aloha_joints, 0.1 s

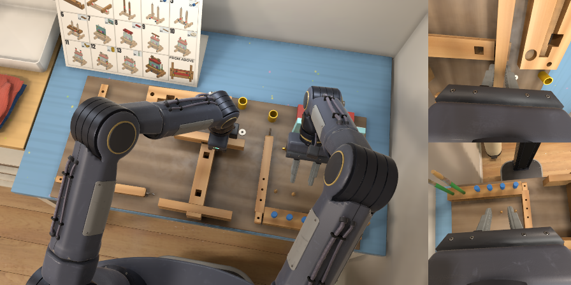R joints 1 52 -7 79 -16 83 5, 433 -249 122, -57 0 -82, -1 100 0, 34. L joints -21 65 6 79 -34 47 -42, 523 -26 65, 5 -1 -100, 100 -2 5, 21. Torso joints 549. Base. Camera 110 -91 1166, 34 7 -94, 18 -98 -1
[-0.360, 1.130, 0.101, 1.377, -0.602, 0.822, -0.736, 0.19, 0.024, 0.908, -0.118, 1.385, -0.272, 1.453, 0.096, 0.31, 0.549, 0.000, 0.000, 0.000]

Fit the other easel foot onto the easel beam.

[-0.406, 1.119, 0.053, 1.454, -0.692, 0.714, -0.622, 0.00, 0.024, 0.909, -0.118, 1.385, -0.272, 1.452, 0.096, 0.31, 0.549, 0.000, 0.000, 0.000]
